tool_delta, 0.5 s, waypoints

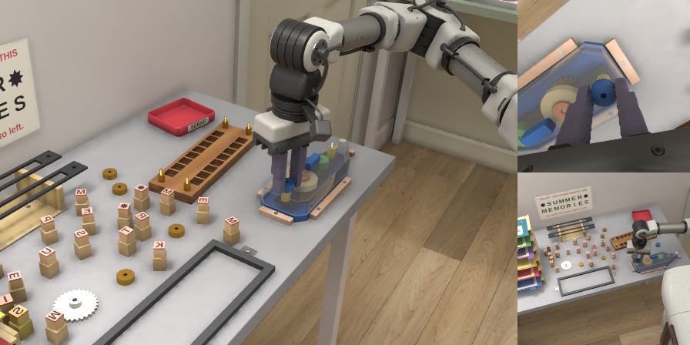R 72 545 849, 0 100 0, -80 0 -60, 23. Camera 602, 3 53 85, 100 -5 0

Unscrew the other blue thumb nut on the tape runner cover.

R500500501500500376492
